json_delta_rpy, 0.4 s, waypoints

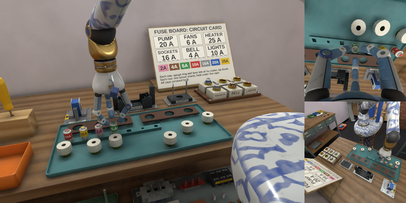R 439 381 70, -1 0 -100, 39 92 0, 32, tips 0 -24 147, 21 12 147, -21 12 147. Base. Camera -110 384 371, 88 -21 -43, -24 -97 -4

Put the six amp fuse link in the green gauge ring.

{"arm": {"position": {"x": -0.2, "y": 0.2, "z": -17.5}, "rotation": {"roll": 0.1, "pitch": -0.1, "yaw": 0.0}, "grip": 0.14, "thumb": {"thumb_x": 0.0, "thumb_y": 7.3, "thumb_z": 0.0}, "index": {"index_x": -5.2, "index_y": -3.7, "index_z": 0.0}, "middle": {"middle_x": 6.8, "middle_y": -3.6, "middle_z": 0.1}}, "base": {"forward": 0.1, "left": -0.1, "turn_left": 0.0}}
